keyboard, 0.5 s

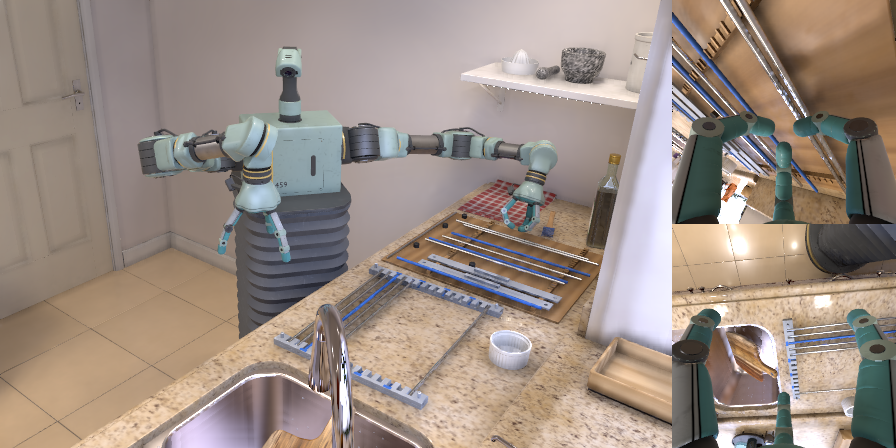R -151 636 1263, 0 100 0, 95 0 31, 142, tips 0 -82 147, 71 41 147, -71 41 147. L 568 822 1756, -29 88 -37, 55 47 69, 23, tips 0 20 132, 17 -10 133, -17 -10 133. Base. Camera 1128, 1 42 91, 100 -2 0

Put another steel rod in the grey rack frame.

L> d1 f8 w2
